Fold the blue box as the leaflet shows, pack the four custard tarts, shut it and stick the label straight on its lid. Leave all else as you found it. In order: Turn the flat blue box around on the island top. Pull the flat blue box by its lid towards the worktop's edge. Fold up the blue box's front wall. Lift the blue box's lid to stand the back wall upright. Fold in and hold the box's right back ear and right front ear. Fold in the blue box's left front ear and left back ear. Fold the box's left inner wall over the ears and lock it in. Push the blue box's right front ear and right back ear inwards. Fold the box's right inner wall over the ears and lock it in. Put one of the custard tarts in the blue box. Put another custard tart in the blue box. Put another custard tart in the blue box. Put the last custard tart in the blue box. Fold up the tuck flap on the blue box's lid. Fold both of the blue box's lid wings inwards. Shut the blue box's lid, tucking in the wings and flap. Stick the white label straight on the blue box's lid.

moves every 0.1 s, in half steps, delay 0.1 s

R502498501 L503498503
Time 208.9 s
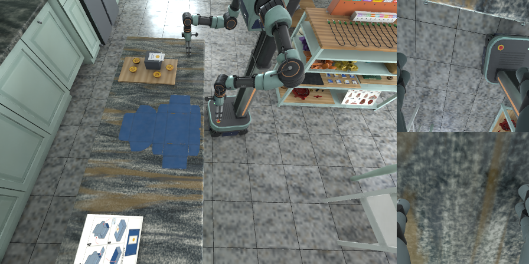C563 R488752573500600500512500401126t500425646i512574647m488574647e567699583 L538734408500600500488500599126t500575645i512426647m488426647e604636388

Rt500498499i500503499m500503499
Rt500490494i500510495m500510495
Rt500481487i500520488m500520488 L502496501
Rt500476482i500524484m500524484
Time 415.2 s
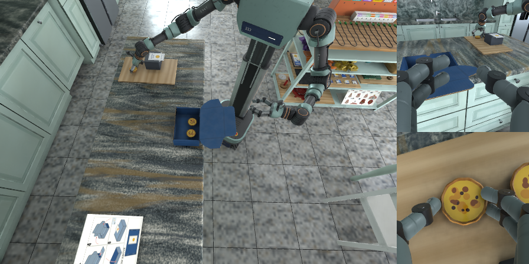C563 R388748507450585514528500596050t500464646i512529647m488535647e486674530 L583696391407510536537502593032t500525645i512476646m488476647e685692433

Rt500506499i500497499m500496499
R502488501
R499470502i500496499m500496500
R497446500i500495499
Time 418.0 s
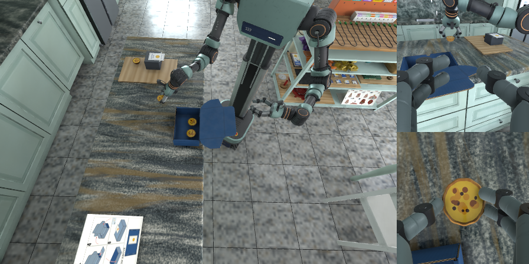C563 R455725420448585508515500599044t500468645i512527646m488532646e524692483 L584696390407510536537502593032t500525645i512476646m488476647e685692433

R565500416498496499500
R549500437498496499500
R523498470
R507500495
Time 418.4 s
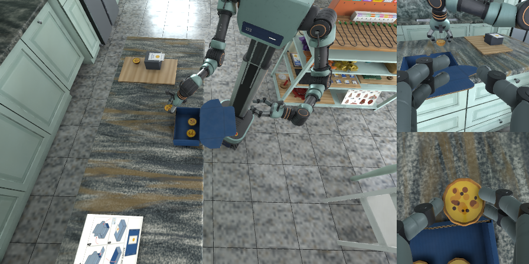C563 R466725404448585506512500599044t500468645i512527646m488532646e533687471 L584696390407510536537502593032t500525645i512476646m488476647e685692433

R499498504
hold
hold
hold
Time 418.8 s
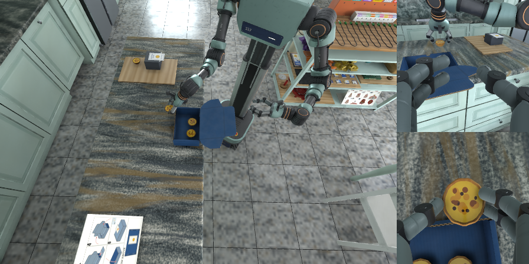C563 R467725404449586506512500599044t500468645i512527646m488532646e534687470 L584696390407510536537502593032t500525645i512476646m488476647e685692433

R497500503
R496500505
hold
hold
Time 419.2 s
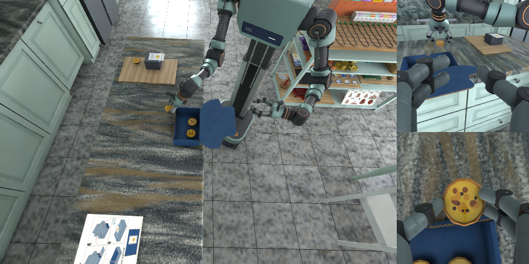C563 R466726404448586506512500599044t500468645i512527646m488532646e533687470 L584696390407510536537502593032t500525645i512476646m488476647e685692433

hold
B503503504
B510513514
B518526525
B522533531
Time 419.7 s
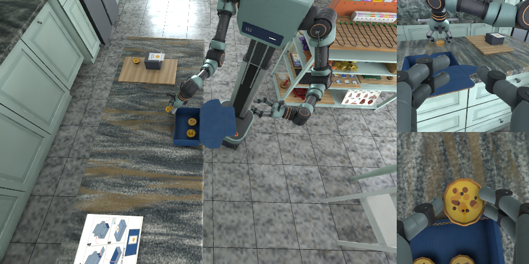C563 R468726400449586504510501600044t500468645i512527646m488532646e535687467 L586696389407511535535502594032t500525645i512476646m488476647e687692432

B521529529
R507496498502500501500 B514519519
hold
R488496524
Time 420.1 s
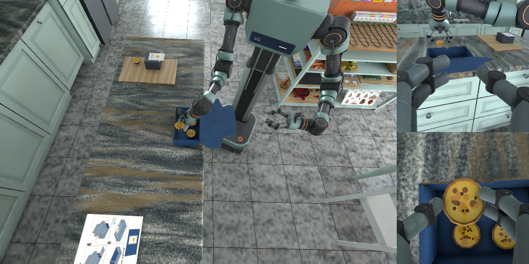C563 R484726373448585502502499600044t500468645i512527646m488532646e543686448 L603697370404509527528501596032t500525645i512476646m488476647e698692425

hold
hold
hold
hold
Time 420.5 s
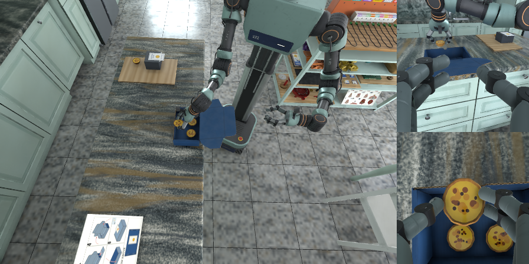C563 R481725378448586501502501600044t500468645i512527646m488532646e543687449 L600695376404511528528503596032t500525645i512476646m488476647e698692426

hold
hold
hold
hold
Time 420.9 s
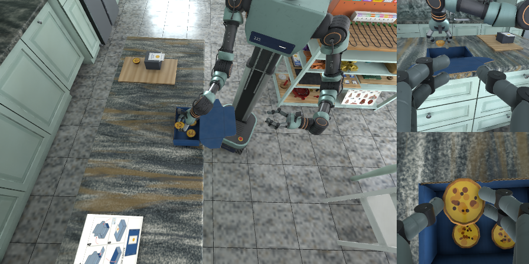C563 R483726375448585501502500600044t500468645i512527646m488531646e543686448 L602696373404510528528502596032t500525645i512476646m488476647e698692426

R500534506
R503568503498500499500 L501500498
R503584503
R500578503
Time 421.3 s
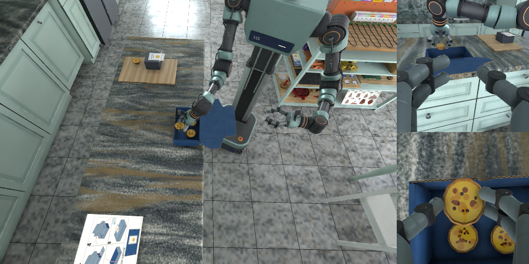C563 R483733376448586501502500600044t500468645i512527646m488531646e543687449 L601696374404510528528502596032t500525645i512476646m488476647e698692426

R499566504
R499554504
R500536503
R500524503
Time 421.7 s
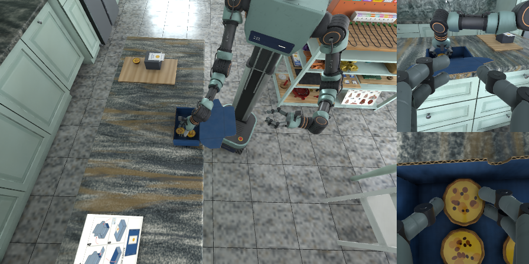C563 R483748376448586501502500600044t500468645i512527646m488531646e542687449 L601696373404510528528502596032t500525645i512476646m488476647e698692426

R500510503
hold
hold
hold
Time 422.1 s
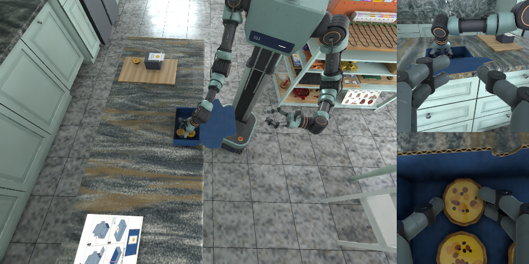C563 R483751376448586501502501600044t500468645i512526646m488532646e542687449 L601696373404510528528502596032t500525645i512476646m488476647e698692426

Rt500502500i500498500m500498500
Rt500499500i500499500m500501500
Rt500498500i500502500m500502500
Rt500497500i500503500m500503500
Rt500496500i500505500m500504500
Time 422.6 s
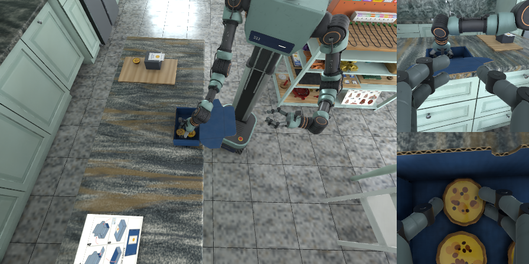C563 R483751376448586501502501600045t500467645i512527646m488532646e542687449 L601696373404510528528502596032t500525645i512476646m488476647e698692426

Rt500493500i500512500m500507500
Rt500495500i500514500
Ri500513500m500503500
Ri500504500
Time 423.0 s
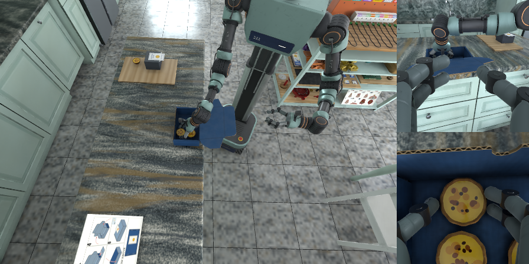C563 R483751376449586501502501600059t500461645i512536646m488538646e542687449 L601696373404510528528502596032t500525645i512476646m488476647e698692426

Ri500499500
hold
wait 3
R502498501
hold
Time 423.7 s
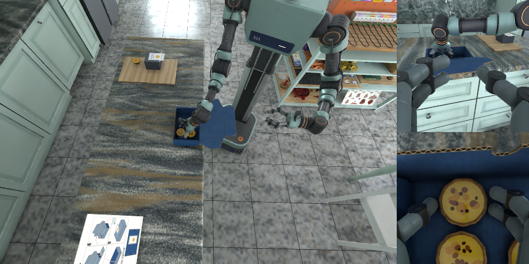C563 R483751376449586501502501600062t500461645i512539646m488539646e542687449 L601696373404510528528502596032t500525645i512476646m488476647e698692426

hold
R500498500
hold
R500492503t500495500i500504500m500504500
R500462503t500492500i500507500m500507500
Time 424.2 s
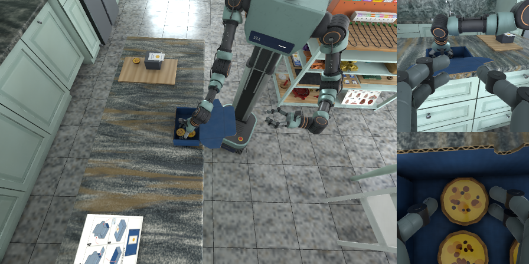C563 R483751376449586501502501600062t500461645i512539646m488539646e542687449 L601696373404510528528502596032t500525645i512476646m488476647e698692426

R502430501
R502412501i500504500
R499412504
R487420515
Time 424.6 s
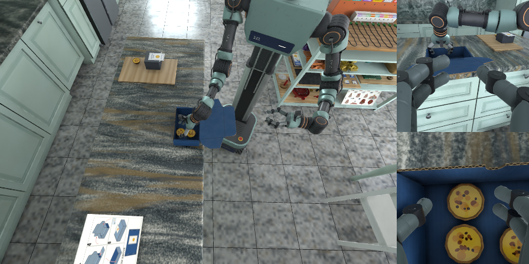C563 R484739376449586500502501600075t500453645i512546647m488545646e543688450 L601696373404510528528502596032t500525645i512476646m488476647e698692426

R470432529501498498500
R448460551501496498500
R431484567500494500500
R423496577500494500500
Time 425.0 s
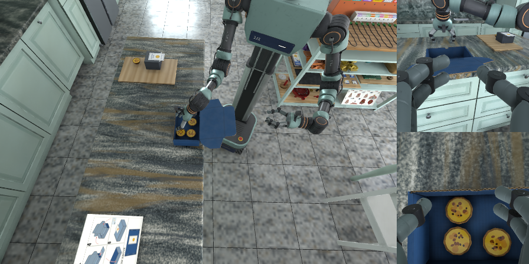C563 R478725381449586500500501600076t500453645i512546647m488546646e540689453 L601696373404510528528502596032t500525645i512476646m488476647e698692426

R423498577501494498500
R425496575501492498500
R426496576501492498500
R428496575498494499500
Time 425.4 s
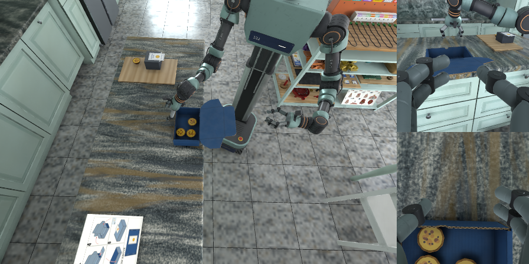C563 R462725397450586498495500600076t500453645i512546647m488546646e527693467 L601696373404510528528502596032t500525645i512476646m488476647e698692426

R425496575498494499500
R425496575501494498500
R428498575501494498500
R426498576501494498500
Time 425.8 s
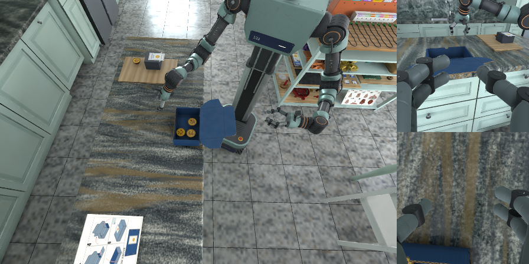C563 R446724413451587495490500600076t500453645i512546647m488546646e512691484 L601696374404510528528502596032t500525645i512476646m488476647e698692426

R429496573498494499500
R428496575498494499500 L502498501
R428496575500492500500
R428494575501492498500
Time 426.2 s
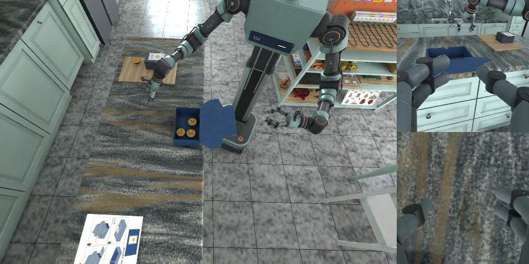C563 R430724428452588493486500599076t500453645i512546647m488546646e498682501 L601696373404510528528502596032t500525645i512476646m488476647e698692426

R428494575500494497500
R429496573498494499500
R428496575500494500500
R428496575500492500500
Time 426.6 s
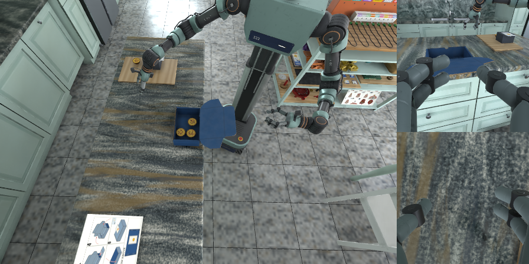C563 R414724444454588490480501598076t500453645i512546647m488546646e490670513 L601696373404510528528502596032t500525645i512476646m488476647e698692426

R433496569500494500500
R459496544500496500500
R487496515
hold
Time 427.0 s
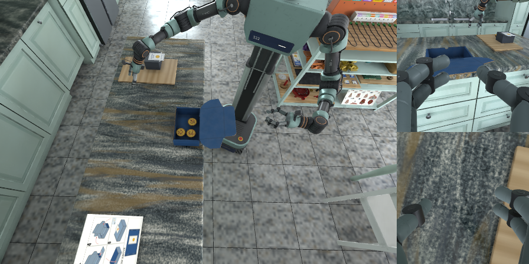C563 R400724457455588488476501597076t500453645i512546647m488546646e486662517 L601696374404510528528502596032t500525645i512476646m488476647e698692426

hold
R504496501
hold
B499499496
